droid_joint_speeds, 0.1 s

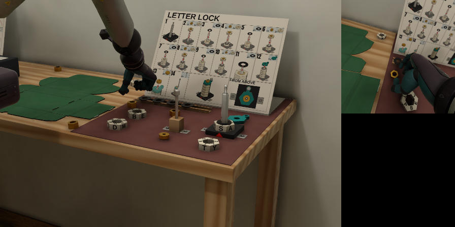R joints 75 57 45 108 15 4 -46, 509 -201 48, 10 37 -93, 97 -26 0, 19, tips 17 22 106, 17 71 107, 6 43 75, -10 40 66, -21 39 59. Torso joints 745. Base. Camera -751 -866 465, 87 37 -32, 39 -92 1

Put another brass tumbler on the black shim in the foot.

[0.00, 0.00, 0.00, 0.00, 0.00, 0.00, 0.00, 0.80, 0.000, 0.000, 0.000, 0.000, 0.000, 0.000, 0.000, 0.000, 0.000, 0.000, 0.000, 0.000, 0.000, 0.000, 0.000, 0.000, 0.000, 0.000, 0.00]
